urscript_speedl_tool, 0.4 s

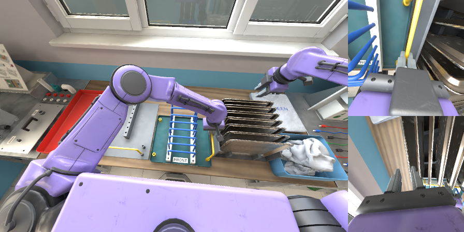R 413 414 397, 3 95 31, -8 31 -95, 28. L 208 594 264, 19 98 -2, 98 -19 -8, 8. Base. Head 5 58. Camera 1530, 0 85 53, 100 0 0

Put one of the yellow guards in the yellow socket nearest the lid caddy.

speedl(in_tool([0.000, 0.000, 0.000, 0.00, 0.00, 0.00]), a=5) # right
rq_move(180) # right
speedl(in_tool([-0.001, -0.005, 0.014, 0.00, 0.00, 0.00]), a=5) # left
rq_move(193) # left
set_base([0.000, 0.000, 0.000])
set_head([0.00, 0.00])
